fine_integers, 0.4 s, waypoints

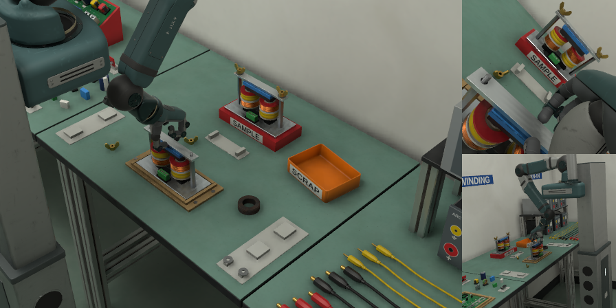R 326 12 102, 2 -5 -100, 100 6 1, 12, tips 18 27 107, 18 65 108, 6 45 63. Base. Camera -419 -1095 1136, 50 60 -62, 76 -65 -1
32625,1216,10204,21262,22537,-339,1222,1809,2750,10669,1788,6479,10770,625,4465,6310,0,0,0

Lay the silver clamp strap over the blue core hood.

32642,1206,10478,21260,22551,-338,1902,1696,2334,10685,1717,7038,10791,625,4405,7234,-5,0,3
